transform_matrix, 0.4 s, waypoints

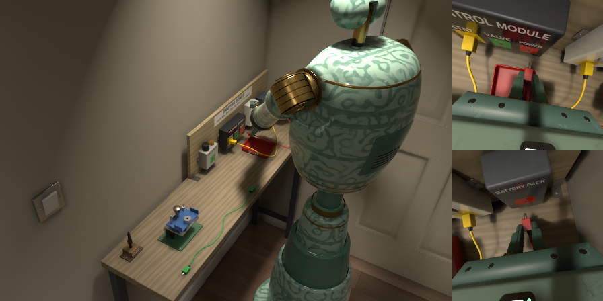R 594 -236 911, 45 20 -87, 42 -91 1, 17. L 495 -25 915, 46 19 -87, 40 -92 1, 17. Base. Camera -730 1023 1982, 65 -48 -59, -58 -82 2
right matrix: 0.792 0.418 0.445 0.594 0.367 -0.909 0.200 -0.236 0.488 0.005 -0.873 0.911; gripper: 0.017
left matrix: 0.796 0.399 0.455 0.495 0.350 -0.917 0.192 -0.025 0.494 0.006 -0.869 0.915; gripper: 0.017
base: 0.000 0.000 0.000

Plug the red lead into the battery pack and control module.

right matrix: 0.792 0.412 0.450 0.593 0.363 -0.911 0.196 -0.236 0.491 0.008 -0.871 0.911; gripper: 0.000
left matrix: 0.796 0.405 0.450 0.497 0.354 -0.914 0.195 -0.024 0.490 0.004 -0.872 0.913; gripper: 0.000
